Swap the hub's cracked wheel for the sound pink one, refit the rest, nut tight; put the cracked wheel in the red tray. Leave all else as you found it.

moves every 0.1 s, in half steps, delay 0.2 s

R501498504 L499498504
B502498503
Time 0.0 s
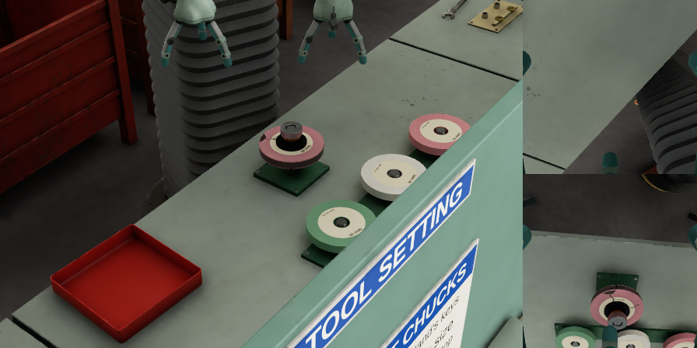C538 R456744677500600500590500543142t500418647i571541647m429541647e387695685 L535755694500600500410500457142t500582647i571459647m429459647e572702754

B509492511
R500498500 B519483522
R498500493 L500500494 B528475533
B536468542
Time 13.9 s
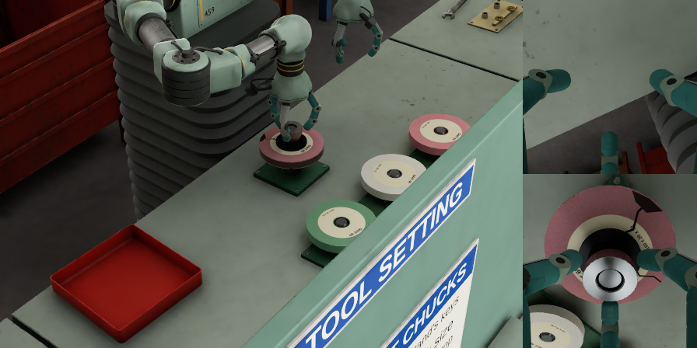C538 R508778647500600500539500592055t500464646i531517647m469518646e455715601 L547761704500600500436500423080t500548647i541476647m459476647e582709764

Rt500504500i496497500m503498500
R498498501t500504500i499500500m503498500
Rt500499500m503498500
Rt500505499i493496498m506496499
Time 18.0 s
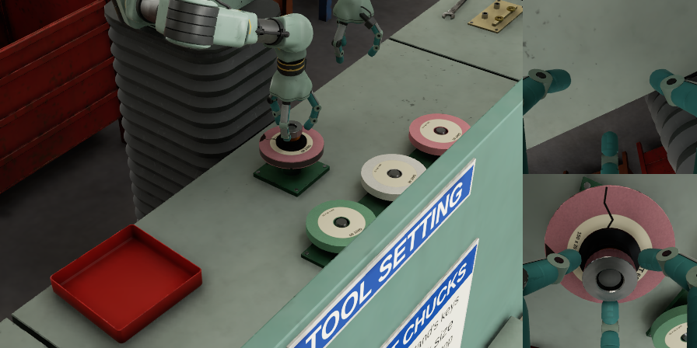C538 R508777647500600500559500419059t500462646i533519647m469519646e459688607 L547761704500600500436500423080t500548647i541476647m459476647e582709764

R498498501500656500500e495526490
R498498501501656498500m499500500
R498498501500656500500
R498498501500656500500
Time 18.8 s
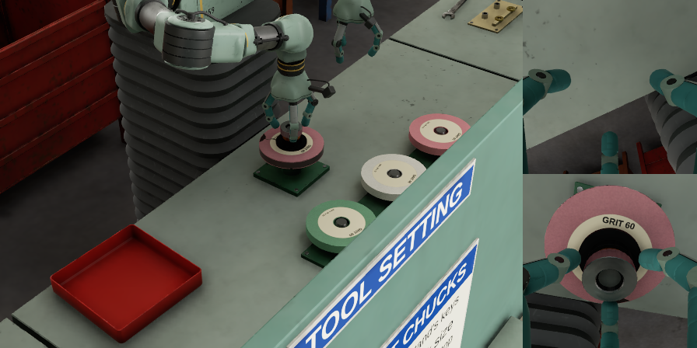C538 R508778647500600500411500454060t500462647i533519647m467519646e457698603 L547761704500600500436500423080t500548647i541476647m459476647e582709764

R498498501500656500500
R498496501500656500500e501530498
R498498501500656500500
R499498502500656500500
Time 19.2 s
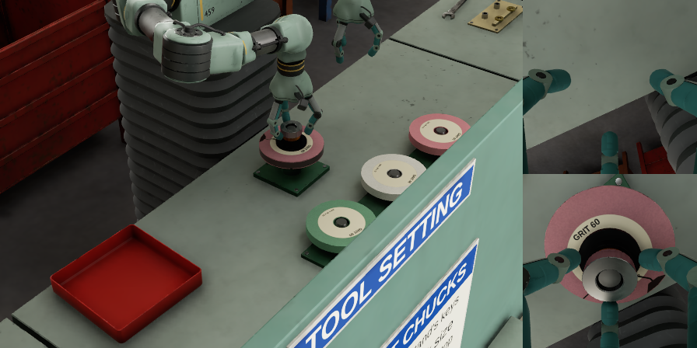C538 R508777647500600500407500538060t500462647i533519647m467519646e456704602 L547761704500600500436500423080t500548647i541476647m459476647e582709764

R498498501500656500500
R498498501500656500500
R498498499500656500500
R498498501500644500500t500506500i496497500m504498501
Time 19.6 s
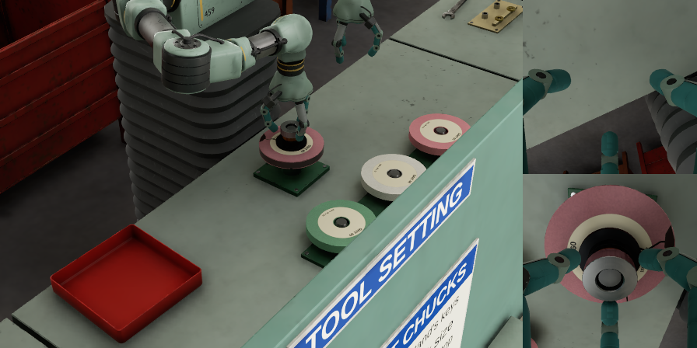C538 R508777647500600500468500595060t500462647i533519647m467519646e455709601 L547761704500600500436500423080t500548647i541476647m459476647e582709764

R498498501500622500500
R498498501500586500500t500506500i496497500m504498500
R498498501500550500500t500506500i496498500m505497500
Rt500506500i496498500m505497500
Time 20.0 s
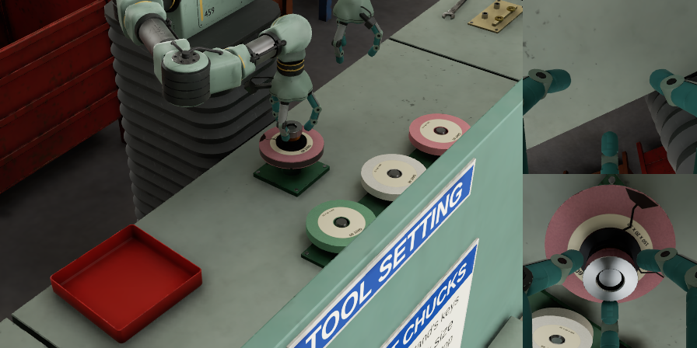C538 R508777647500600500546500589054t500466647i530517647m469518647e455715601 L547761704500600500436500423080t500548647i541476647m459476647e582709764

Rt500503500i496498500
Ri499500500m501499500
Rt500514495i484491494m515491494
R499498502t500525489i471483484m529483484
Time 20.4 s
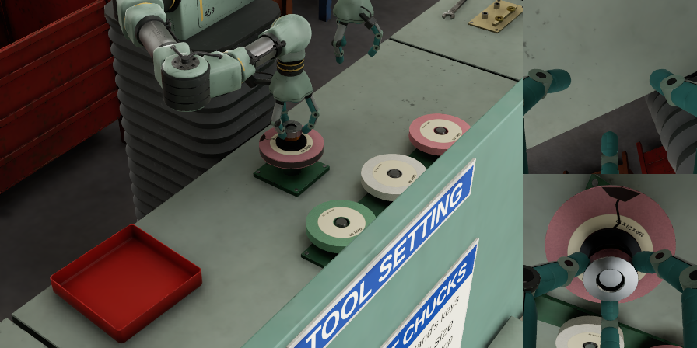C538 R508777647500600500564500576046t500470647i527516647m473516647e455717601 L547761704500600500436500423080t500548647i541476647m459476647e582709764

Rt500534482i462478474m538478473
R499496502500486500500t500532482m537478474
R499496502500464500500t500532483
R499496502500428500500
R499494502500392500500
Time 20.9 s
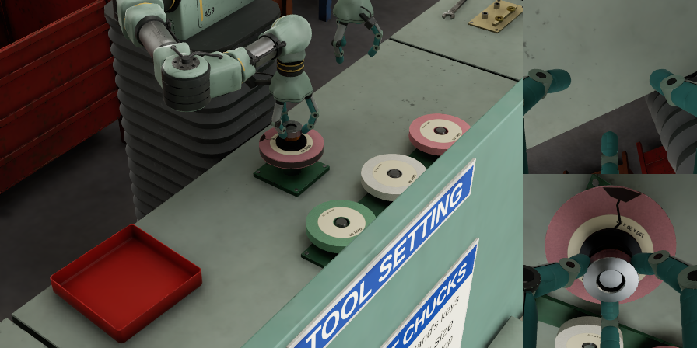C538 R508778647500600500562500578041t500472646i525515646m475515646e455717601 L547761704500600500436500423080t500548647i541476647m459476647e582709764

R499494502500366500500
R499494502500352500500
R499496504500346500500
R497496503500344500500
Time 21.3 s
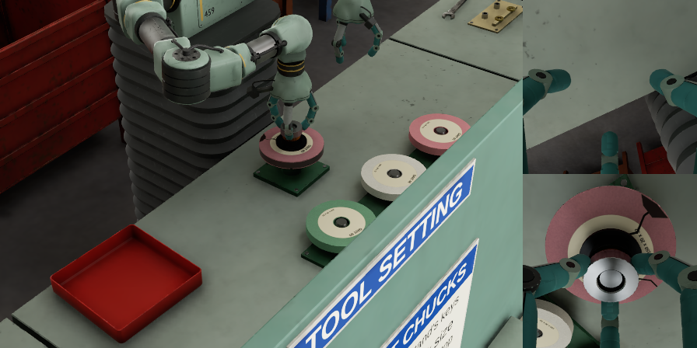C538 R508778647500600500509500600041t500472646i525515646m475515646e455713601 L547761704500600500436500423080t500548647i541476647m459476647e582709764

R497496503500344500500e507452506
R497494503500344500500
R498494501500344500500
R498496501500344500500
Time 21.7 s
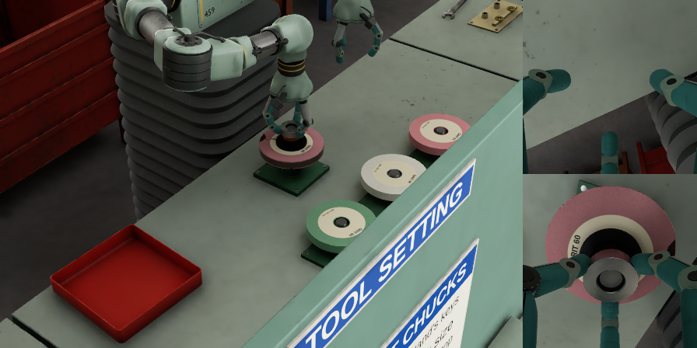C538 R508778647500600500431500572041t500472646i525515646m475515646e456707602 L547761704500600500436500423080t500548647i541476647m459476647e582709764

R498496501500344500500
R496494501500344500500
R496494501500344500500
R496496501500342500500
